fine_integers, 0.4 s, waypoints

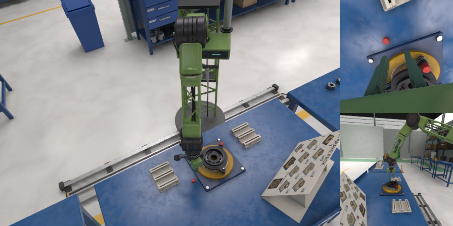R 924 73 88, -1 1 -100, -85 -53 1, 35. Base. Camera 1537 178 1212, -65 -20 -74, -18 98 -10
92421,7289,8777,27464,-15239,-184,3478,0,0,0

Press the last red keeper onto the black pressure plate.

95729,6997,3450,27490,-15237,-109,3478,7,5,1
